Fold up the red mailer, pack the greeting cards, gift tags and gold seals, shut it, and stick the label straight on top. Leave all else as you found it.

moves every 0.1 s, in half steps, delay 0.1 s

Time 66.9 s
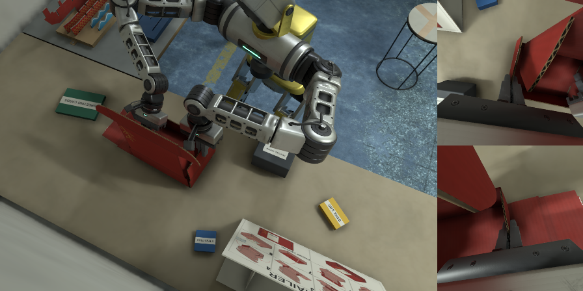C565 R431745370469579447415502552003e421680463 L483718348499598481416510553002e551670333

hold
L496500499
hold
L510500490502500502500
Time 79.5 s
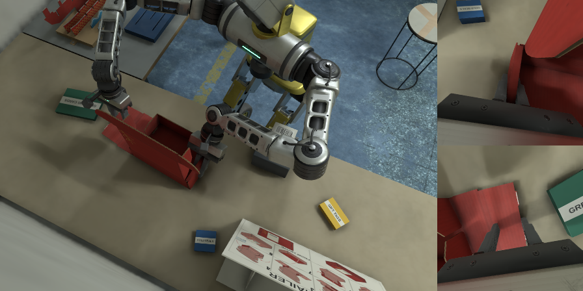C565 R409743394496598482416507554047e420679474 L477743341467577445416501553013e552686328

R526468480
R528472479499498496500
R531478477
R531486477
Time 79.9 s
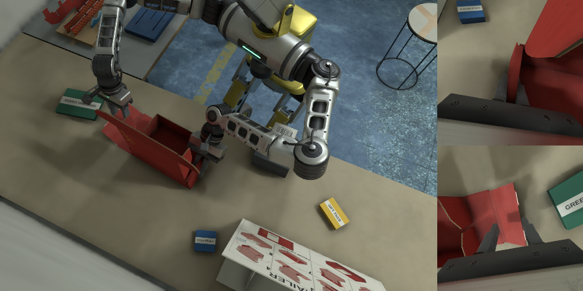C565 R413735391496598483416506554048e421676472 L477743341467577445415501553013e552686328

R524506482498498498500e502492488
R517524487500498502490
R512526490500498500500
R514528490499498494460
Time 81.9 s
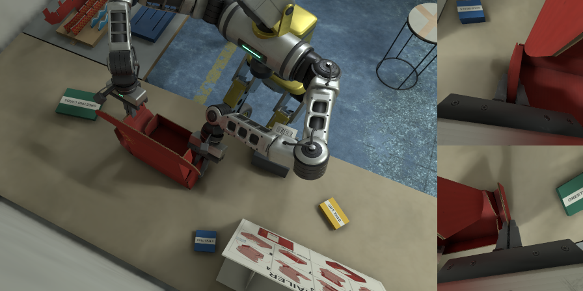C565 R428718382487599489416495554002e428663458 L477743341467577445415501553013e552686328

R524496480e512488476
R508500491
hold
hold
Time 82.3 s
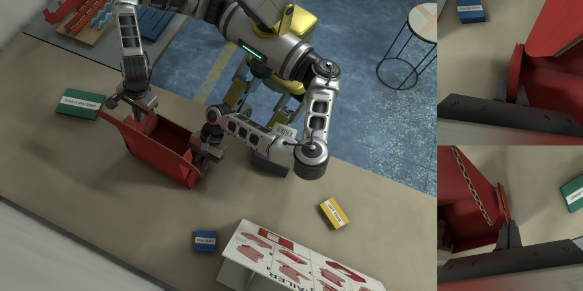C565 R433717379484598491416491554002e430662454 L477743341467577445415501553013e552686328

R500502498498500500538
hold
hold
R496502497500500500500
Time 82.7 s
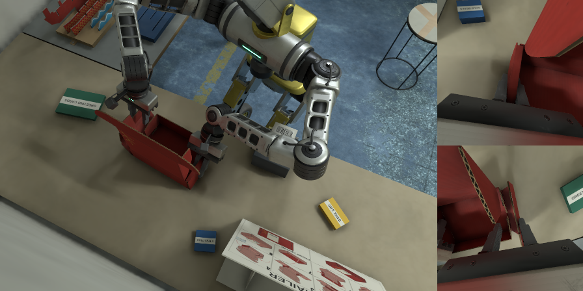C565 R433717378484598490416491554040e430662455 L477743341467577445415501553013e552686328

R484500507498500498500
R461494524495500493500
R439490532492500486490
R426488529491500482500
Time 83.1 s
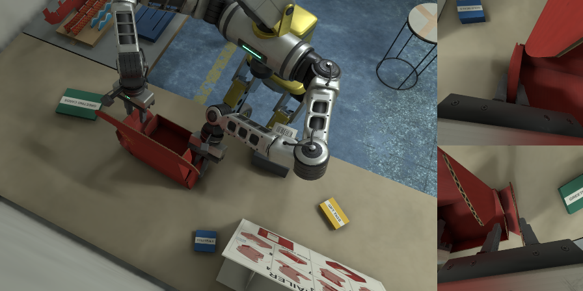C565 R428716382487598488416496554040e427664462 L477743341467577445415501553013e552686328

R419496520489500482467
R420512506489500484500
R438538493490500486500
R468566484490500490500e487534502
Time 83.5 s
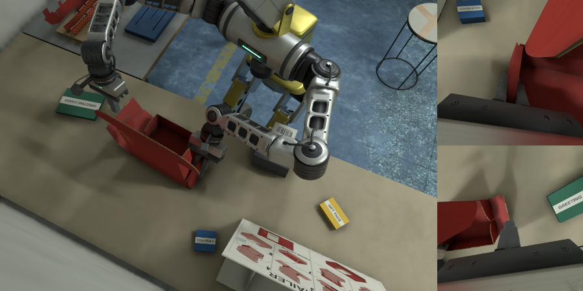C565 R411717385500598480416511553000e423672466 L477743341467577445415501553013e552686328

R491582482491500492500
R505580485493500493500
R513560484
R520526481
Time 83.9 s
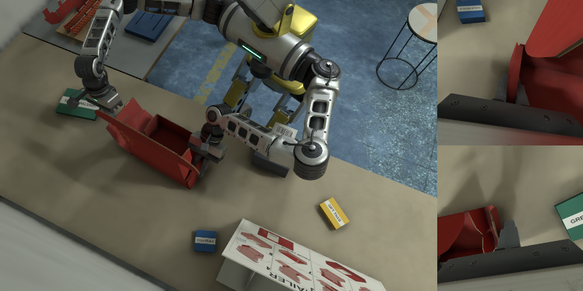C565 R410733382507596474417520552000e421679466 L477743341467577445415501553013e552686328

R524498480505500507500
R520480477511500518500
R521474473517500528500
R523476472519500530500
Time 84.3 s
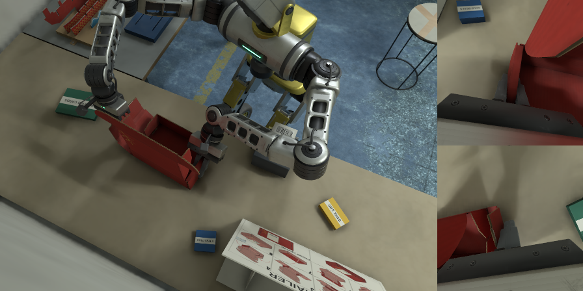C565 R414732377498598479416509553000e424674458 L477743341467577445415501553013e552686328

R525480472519500528500
R527484472518500526500e537464440
R530488471513500519500
R530490471
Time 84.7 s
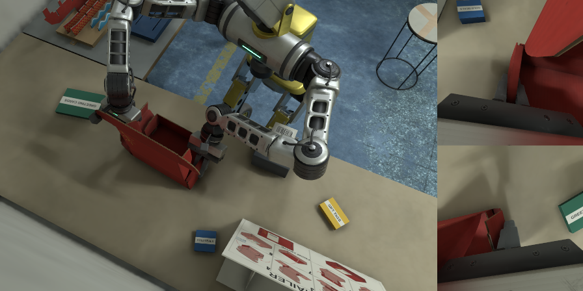C565 R420727372477597492416485553000e431667446 L477743341467577445415501553013e552686328

R527490476497500495500
R524488480489500484500
R519492485482500474500
R512498492481500472500
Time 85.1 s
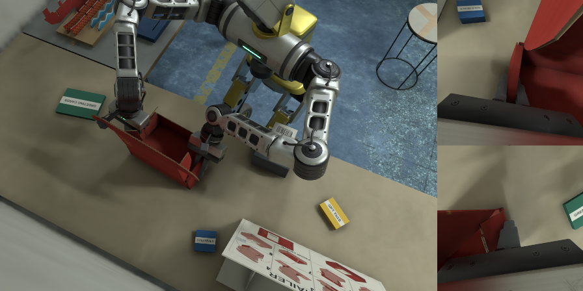C565 R426724368483598489416491554000e431668446 L477743341467577445415501553013e552686328

R507502495481500470500
R507504497479500470500
R507506497477500471500
R509508497477500471500
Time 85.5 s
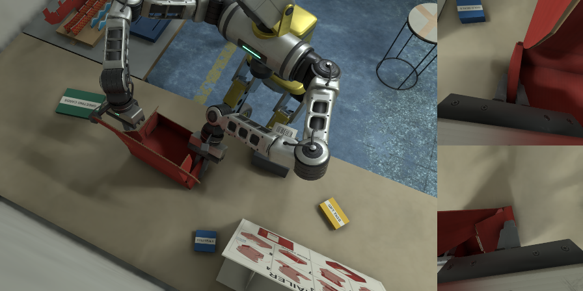C565 R427724367503597474417517554000e425673455 L477743341466577446415500553013e552686328

R509506497482500476540
R509506497490498488540
R511504496497498495540
R522504492499496496514
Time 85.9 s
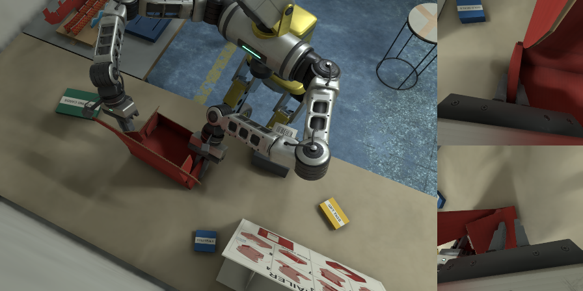C565 R425724368512593464421531552039e422677460 L477743340465577446415499553013e554687328

hold
hold
hold
hold
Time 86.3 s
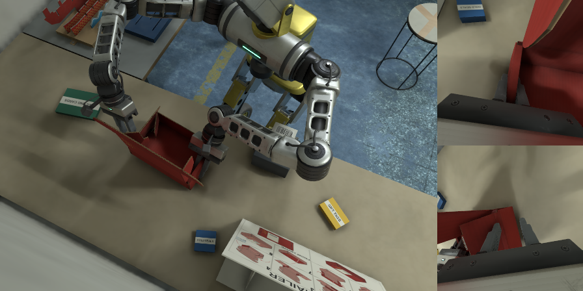C565 R425724368512593464421531552041e422677460 L478743340465577446415499553013e554687328

hold
hold
hold
hold
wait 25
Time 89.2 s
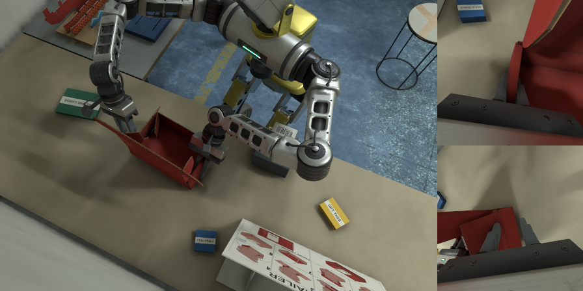C565 R425724368512593464421531552041e422677460 L478743340465577446415499553013e554687328

hold
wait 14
R508498499
R497492508
R497482504
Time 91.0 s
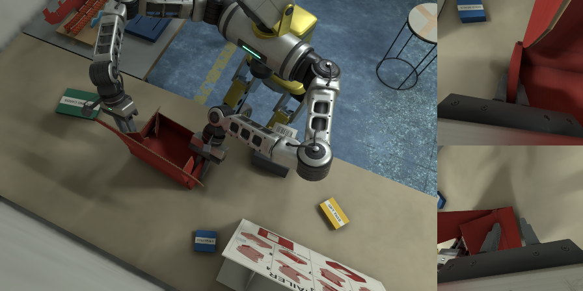C565 R424724369513593464420531552043e422677460 L478743340464577447416498554013e554687328

R505474497e505484497
R514482490
R521496485
R521510485
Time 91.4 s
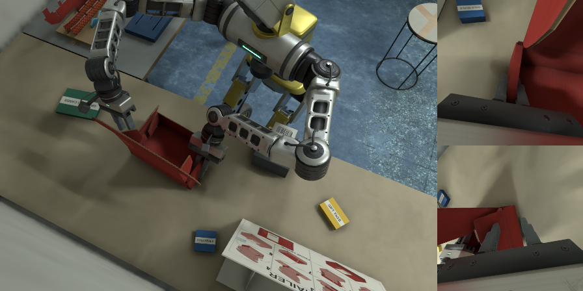C565 R425720369514592464420532551044e423675460 L477743340466577446415500553013e553686328

R518520489
R509526494
R502526498
R498518500
